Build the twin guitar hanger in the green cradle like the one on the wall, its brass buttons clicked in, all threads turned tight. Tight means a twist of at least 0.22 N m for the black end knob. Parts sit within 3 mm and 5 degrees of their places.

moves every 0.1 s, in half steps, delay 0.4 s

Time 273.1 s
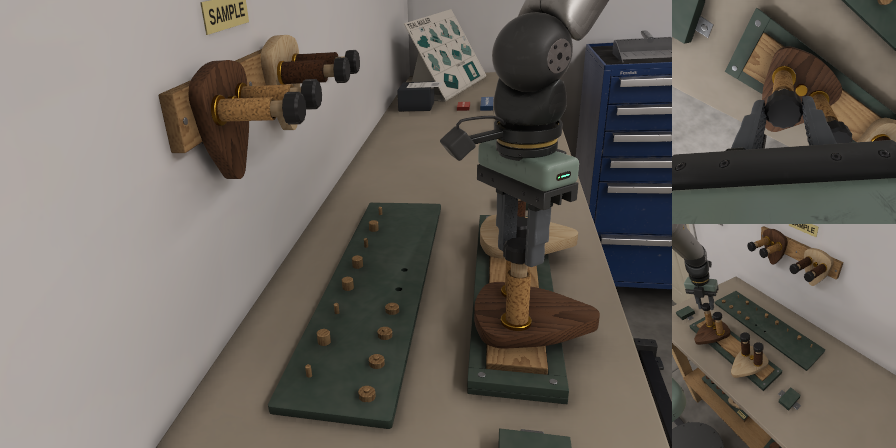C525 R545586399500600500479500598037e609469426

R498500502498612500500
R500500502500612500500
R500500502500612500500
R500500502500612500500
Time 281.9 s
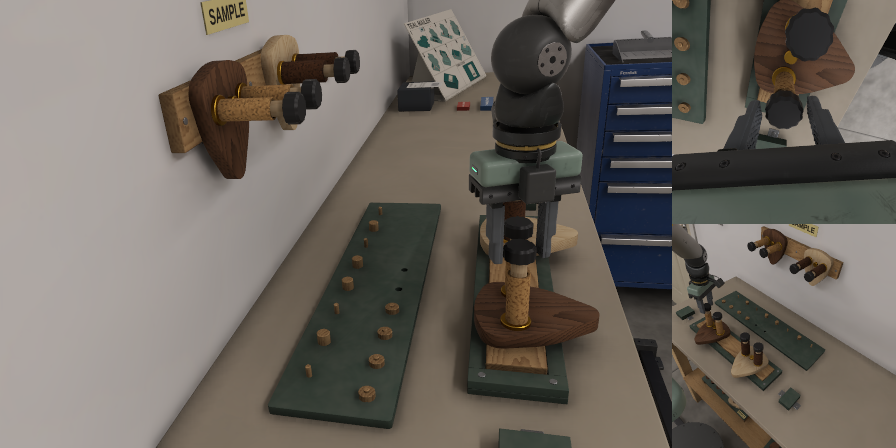C525 R545586399500600500595500532047e610468419

R500500500500386500500e492508532
R500500500500386500500
R500500500500386500500
R500500498500384500500
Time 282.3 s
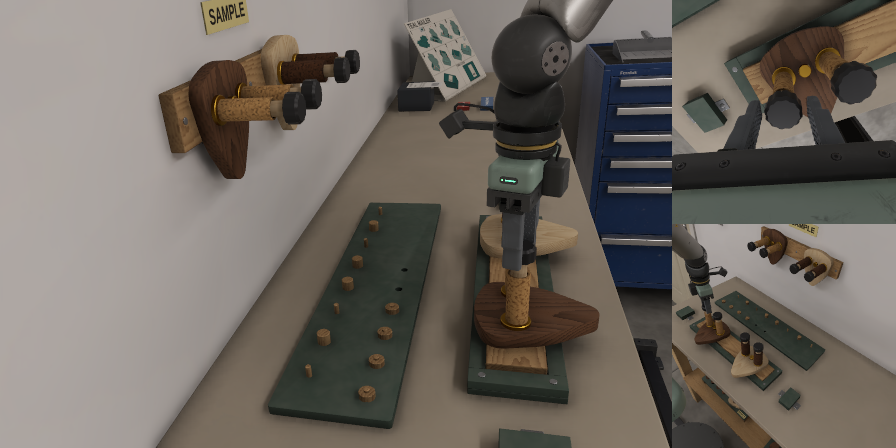C525 R545586399500600500535500594047e610469424

R500502500500384500500e489516544
R500502502500386500500
R500500500500386500500e487524554
R500500500500386500500
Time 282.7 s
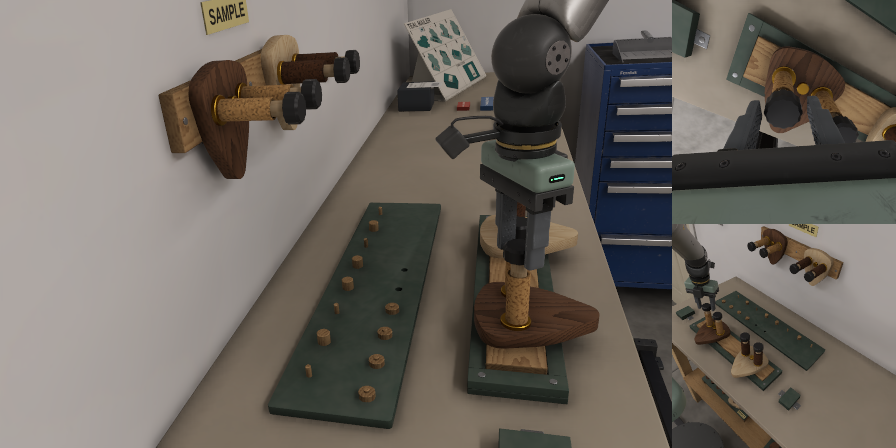C525 R545586399500600500460500592047e609470429

R500500500500386500500
R500500500500386500500e481536562
R500500500500386500500
R500500500500386502500
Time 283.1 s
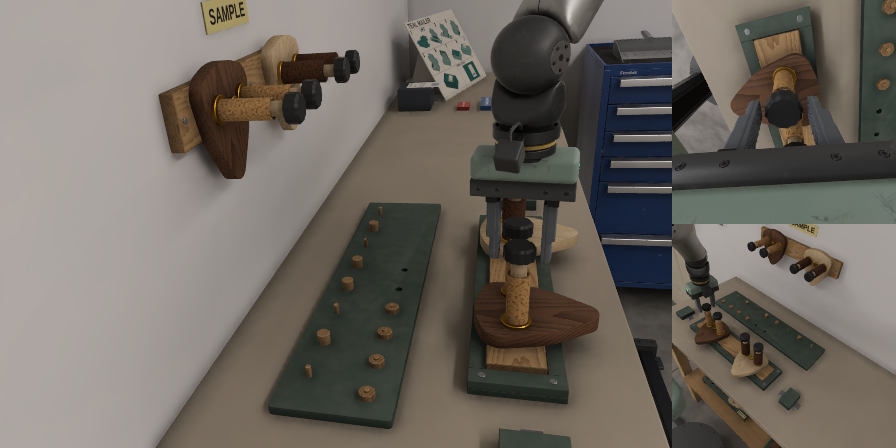C525 R545586399500600500401500516047e605476443

R500500500500386502500e479550560
R500502500500386500500
R500502500500386500500
R500500500500390500500
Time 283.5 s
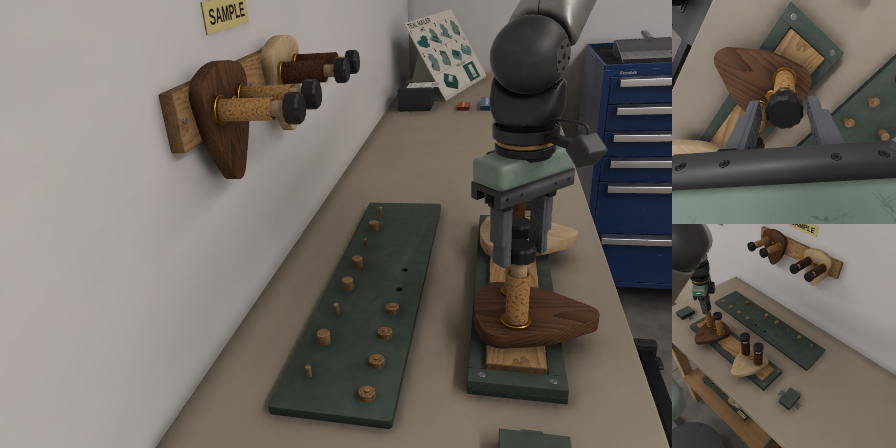C525 R545586399500600500425500434047e601485456

R500500500500410500500
R500500500500438500483
R502500500500486500500
R500500500500534500500e504488490
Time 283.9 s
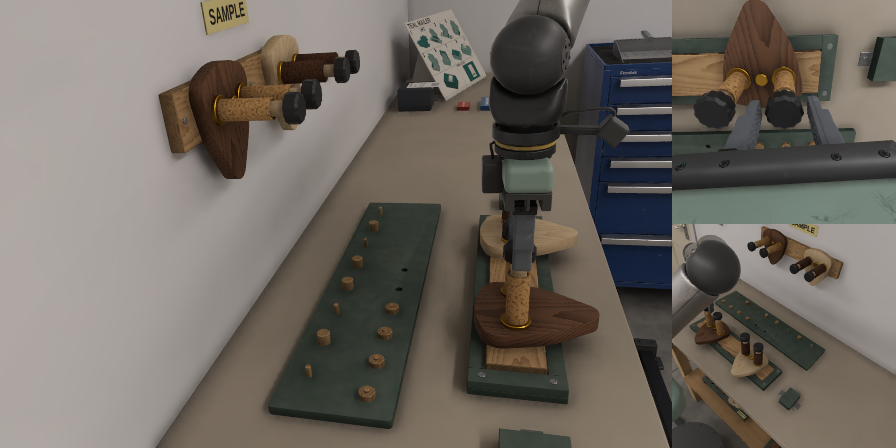C525 R545586399500600500502500400047e596497468

R500502500500576500500
R500502500500604500500
R500502500500614500500
R500502500500614500490
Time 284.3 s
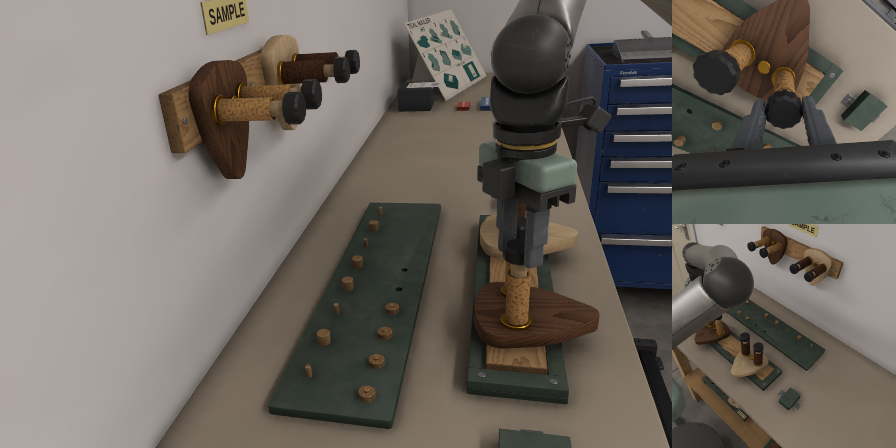C525 R545586399500600500536500407037e595500470

R500502500500614498500e521452448
R500502500500616498500
R500502500500616500500
R500502500500614500500
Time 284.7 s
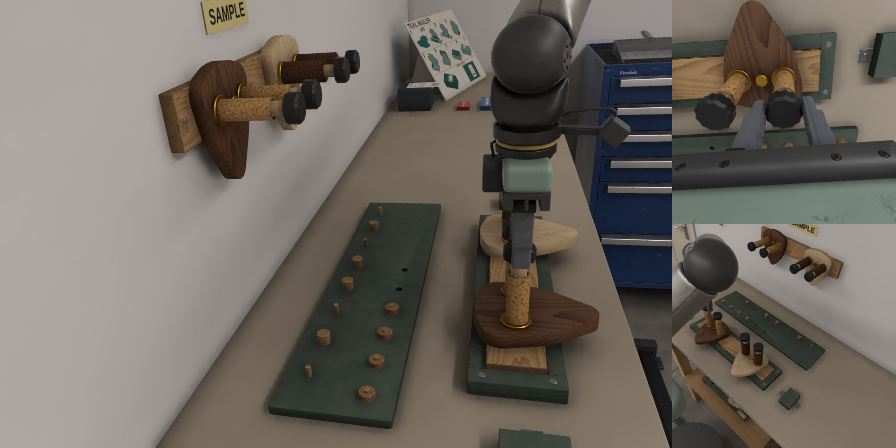C525 R545586399500600500456500410037e600487459

R500502500500614500500e515468444
R500502500500614498500
R500502500500614498500
R500502500500616498500
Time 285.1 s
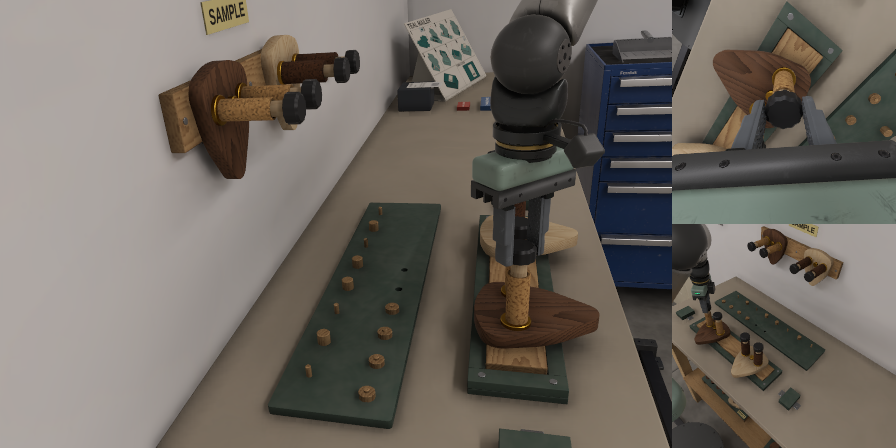C525 R545586399500600500403500477037e605477446

R500502500500614498500
R500502500500614498500e507490464
R500502500500614498500
R500502500500614498500
